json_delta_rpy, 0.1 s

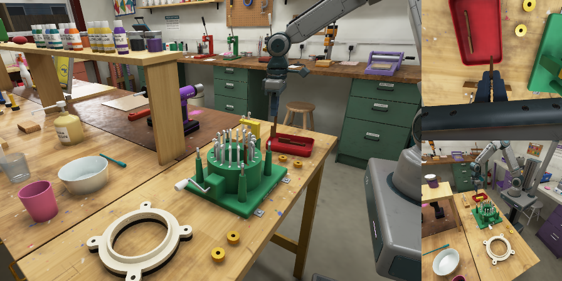R 470 -194 1004, 0 0 -100, 4 100 0, 4. Camera 316 643 1312, 39 -80 -44, -91 -42 -4

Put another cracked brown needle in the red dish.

{"arm": {"position": {"x": -1.2, "y": 0.0, "z": -6.4}, "grip": 0.06}}
